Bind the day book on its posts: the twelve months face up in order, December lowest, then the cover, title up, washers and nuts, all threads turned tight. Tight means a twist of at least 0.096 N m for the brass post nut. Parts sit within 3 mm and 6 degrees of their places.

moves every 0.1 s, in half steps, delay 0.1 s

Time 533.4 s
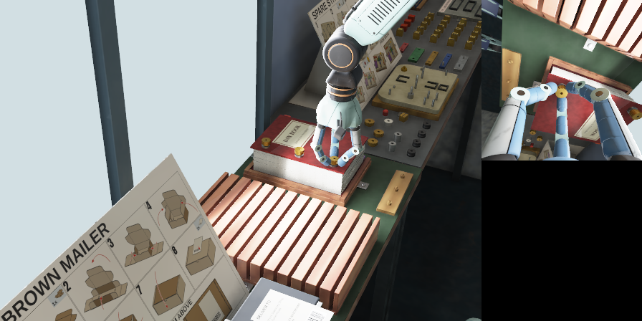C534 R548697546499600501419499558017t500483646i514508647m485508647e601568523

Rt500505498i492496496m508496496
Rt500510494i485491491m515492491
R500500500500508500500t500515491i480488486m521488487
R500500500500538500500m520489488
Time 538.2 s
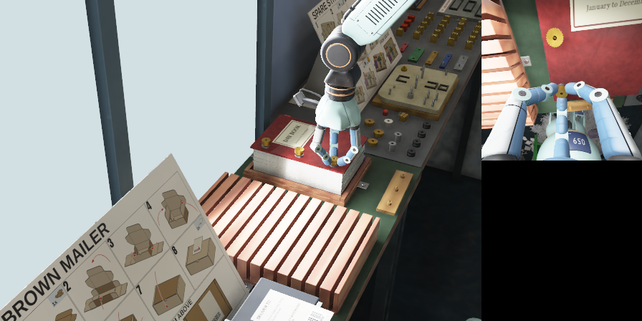C534 R548697546500600500588500548014t500485646i513508647m487508646e600569524

R500500500500438500500t500496500i504501500m497502500
R500500500500420500500t500491500i508504500m493504500
R500498500500410500500t500491500i509505499m493505499
R500488500500440500500t500495501i506503500m495503500
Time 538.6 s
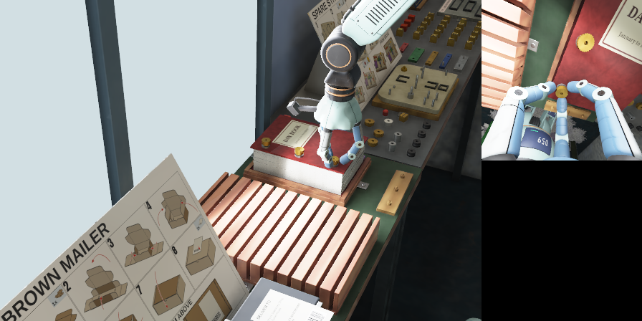C534 R548697546500600500552500586026t500478646i518510647m482511647e600569524

R501474499500478500500t500495500i505503500m495503500
R503466497t500492500i507504500m493504500
R506460498i506504500
R512452495m495502500
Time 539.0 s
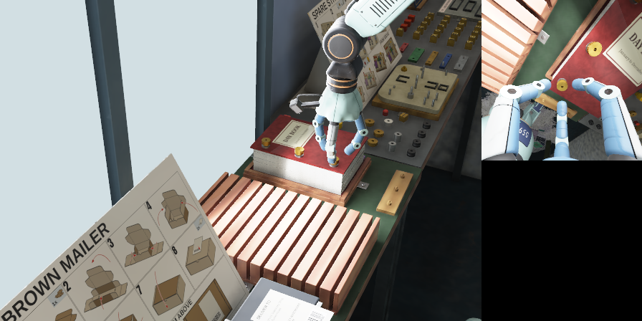C534 R548691546500600500535500594043t500470646i526514647m475515646e603567522

R520444490
R531436483
R535430482
R531436483
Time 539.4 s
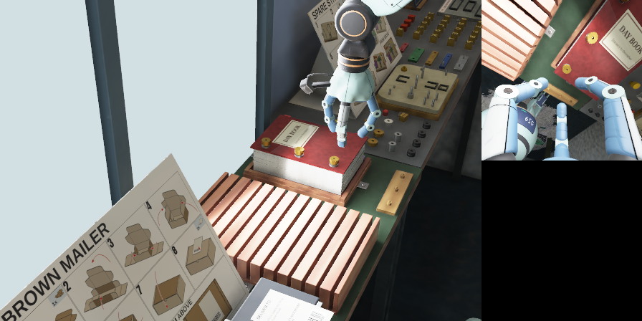C534 R554678543500600501535500594050t500467646i529516647m472516646e613561517

R525448486
R518464490
R512478495
R504490499
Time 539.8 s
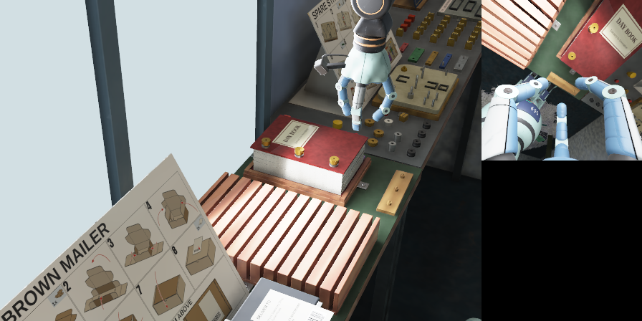C534 R559668540500600500535500594050t500467646i529516647m472516646e624556512

hold
R500500500
hold
hold
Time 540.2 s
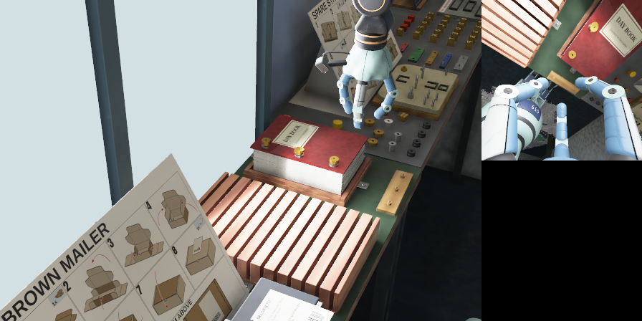C534 R559667540500600500535500594050t500467646i529516647m472516646e625556512

hold
hold
hold
hold
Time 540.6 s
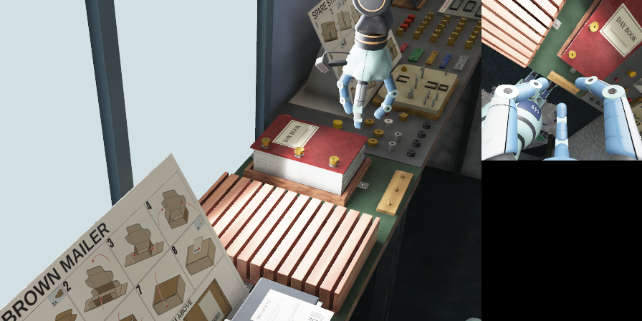C534 R559667540500600500535500594050t500467646i529516647m472516646e625556512

hold
hold
hold
hold
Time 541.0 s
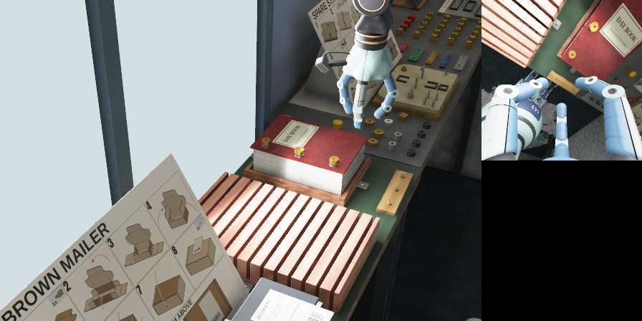C534 R559667540500600500535500594050t500467646i529516647m472516646e625556512

done
